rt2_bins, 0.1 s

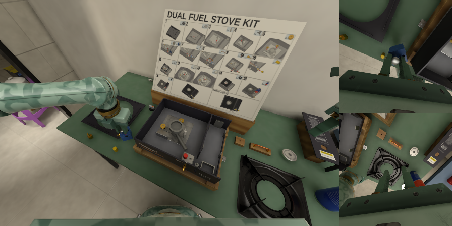R 334 -426 257, 0 -1 -100, 34 -94 1, 32. L 421 199 117, 0 0 -100, -18 -98 0, 21. Base. Head 0 50. Camera 153 0 545, 64 0 -76, 0 -100 0

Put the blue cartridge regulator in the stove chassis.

0 128 128 128 128 128 128 181 128 127 133 127 128 103 255 128 128 128 128 128
